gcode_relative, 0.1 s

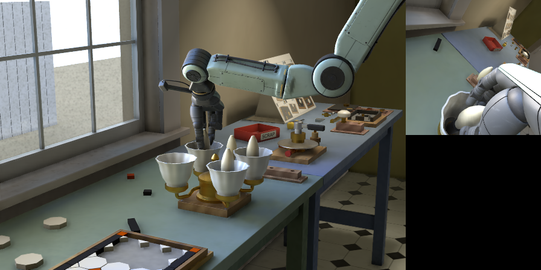R 551 -293 955, -1 1 -100, -35 -94 0, 35, tips 19 29 148, 31 83 150, 7 84 150, -13 51 68. Base. Camera 712 1389 1377, -9 -97 -23, -100 10 0

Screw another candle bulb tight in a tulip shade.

G91 G1 X0.0 Y0.0 Z0.0 A-0.1 B0.1 C8.6 S35.7
M100 (middle) 1.0 -0.4 0.0
M100 (ring) 0.0 -0.2 1.8
